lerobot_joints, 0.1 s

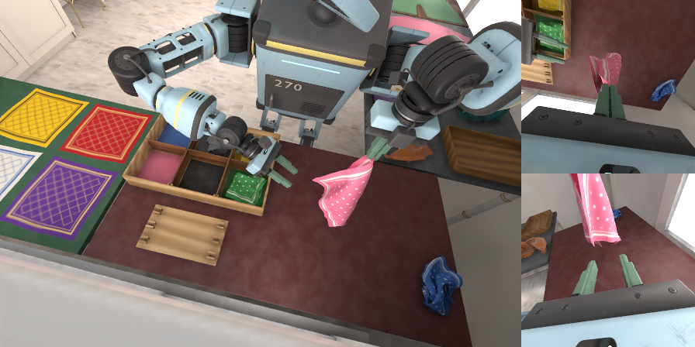R joints 110 44 -103 124 63 -14 18, 424 16 208, 20 89 -42, 98 -22 0, 41. L joints 152 38 -102 104 123 -95 63, 427 172 390, 1 -1 -100, 1 100 -1, 2. Torso joints 444. Base. Camera 785 -43 793, -51 -4 -86, -22 97 9
{"right_j1.pos": 109.7, "right_j2.pos": 43.8, "right_j3.pos": -103.3, "right_j4.pos": 124.5, "right_j5.pos": 63.2, "right_j6.pos": -14.0, "right_j7.pos": 18.1, "right_grip.pos": 37, "left_j1.pos": 152.1, "left_j2.pos": 38.4, "left_j3.pos": -102.3, "left_j4.pos": 104.4, "left_j5.pos": 122.8, "left_j6.pos": -94.8, "left_j7.pos": 63.3, "left_grip.pos": 1, "t1.pos": 443.9, "forward.pos": 0.0, "left.pos": 0.0, "turn_left.pos": 0.0}

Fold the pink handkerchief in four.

{"right_j1.pos": 109.7, "right_j2.pos": 43.8, "right_j3.pos": -103.3, "right_j4.pos": 124.5, "right_j5.pos": 63.2, "right_j6.pos": -14.0, "right_j7.pos": 18.1, "right_grip.pos": 37, "left_j1.pos": 152.9, "left_j2.pos": 38.2, "left_j3.pos": -103.4, "left_j4.pos": 104.2, "left_j5.pos": 123.2, "left_j6.pos": -94.3, "left_j7.pos": 71.8, "left_grip.pos": 3, "t1.pos": 443.8, "forward.pos": 0.0, "left.pos": 0.0, "turn_left.pos": 0.0}
